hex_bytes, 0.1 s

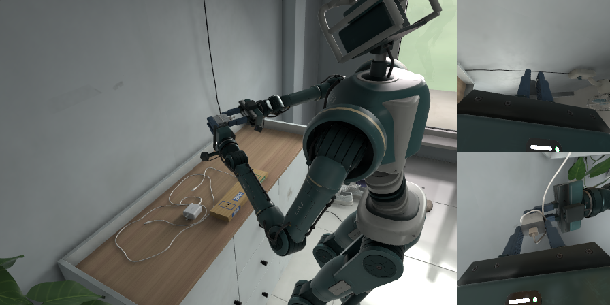R -43 501 1111, -89 1 -45, 44 29 -85, 45. L -107 500 1091, -42 -31 85, 13 -95 -29, 13. Base. Camera 809, -4 50 86, 100 8 0

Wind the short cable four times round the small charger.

8027F8802800800800F47800800800800800800FFC800800800
